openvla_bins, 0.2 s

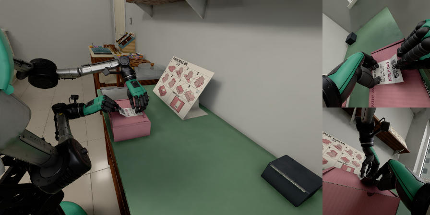R -199 6 680, 76 34 55, 60 -69 -40, 0, tips 16 40 124, 18 50 125, 6 45 63, -11 43 56, -22 42 51. L -128 6 717, -7 87 48, -67 -40 63, 27, tips 10 -26 123, 21 -69 125, 4 -68 125, -12 -70 122, -27 -72 109. Base. Camera 457, 9 -87 -49

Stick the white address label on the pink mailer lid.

128 128 128 128 128 128 1 128 128 128 128 128 128 128 128 128 128 128 128 128 128 128 122 129 125 128 128 128 77 129 128 128 128 128 128 128 128 128 128 128 128 128 128 128 128 128 128
